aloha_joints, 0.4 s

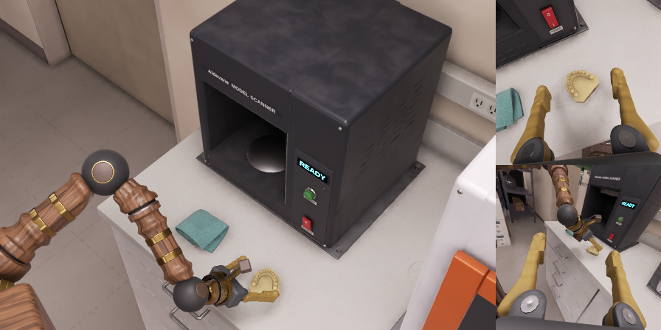R joints 145 65 16 130 48 -34 39, 394 -144 200, 28 96 -6, 96 -28 -4, 100. L joints 114 15 52 108 47 71 122, 573 98 72, 78 17 -60, 22 -98 0, 100. Torso joints 482. Camera 272 -547 1334, 26 58 -77, 90 -44 -2
[1.993, 0.261, 0.899, 1.884, 0.828, 1.246, 2.121, 1.00, 2.537, 1.129, 0.281, 2.270, 0.841, -0.599, 0.688, 1.00, 0.482]

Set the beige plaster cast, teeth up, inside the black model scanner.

[1.905, 0.241, 0.864, 1.769, 0.764, 1.185, 2.116, 1.00, 2.536, 1.130, 0.281, 2.270, 0.842, -0.599, 0.687, 1.00, 0.482]
